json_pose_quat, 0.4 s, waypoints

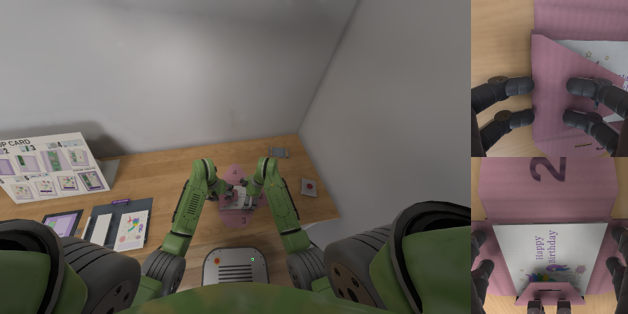R 383 -65 19, 0 26 -97, -100 0 0, 126, tips 19 -72 146, 18 72 147, -18 72 146, -18 -72 146. L 385 48 18, 0 -20 -98, 1 -98 20, 28, tips 18 22 131, 18 -22 131, -18 -22 131, -18 22 131. Base. Head -2 55. Camera 103 -3 742, 57 -2 -82, -4 -100 0
{"right": {"position": [0.383, -0.065, 0.019], "rotation": [0.091, -0.700, 0.702, 0.092], "gripper": 0.126, "thumb": [0.019, -0.072, 0.146], "index": [0.018, 0.072, 0.147], "middle": [-0.018, 0.072, 0.146], "ring": [-0.018, -0.072, 0.146]}, "left": {"position": [0.385, 0.048, 0.018], "rotation": [0.100, 0.995, 0.004, -0.002], "gripper": 0.028, "thumb": [0.018, 0.022, 0.131], "index": [0.018, -0.022, 0.131], "middle": [-0.018, -0.022, 0.131], "ring": [-0.018, 0.022, 0.131]}, "base": [0.000, 0.000, 0.000], "head": [-0.043, 0.959]}

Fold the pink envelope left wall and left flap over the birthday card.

{"right": {"position": [0.382, -0.065, 0.016], "rotation": [0.093, -0.699, 0.703, 0.092], "gripper": 0.113, "thumb": [0.019, -0.071, 0.146], "index": [0.018, 0.067, 0.149]}, "left": {"position": [0.385, 0.059, 0.020], "rotation": [0.079, 0.959, 0.270, -0.022], "gripper": 0.029, "middle": [-0.018, -0.023, 0.131], "ring": [-0.018, 0.022, 0.130]}, "head": [-0.043, 0.957]}
